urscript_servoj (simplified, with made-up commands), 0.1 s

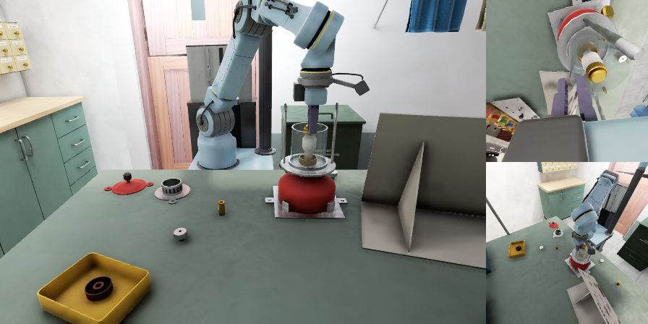R joints -47 29 -24 77 -15 91 85, 524 285 209, 0 1 -100, -100 0 0, 13. Torso joints 392. Base. Camera 1184 180 405, -92 -7 -39, -6 100 -3
servoj([-0.8146, 0.5025, -0.4247, 1.3510, -0.2575, 1.5822, 1.4846])
rq_move(209)
set_torso([0.392])
set_base([0.000, 0.000, 0.0000])

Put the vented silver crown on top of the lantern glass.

servoj([-0.7995, 0.4776, -0.4265, 1.2694, -0.3263, 1.7172, 1.4256])
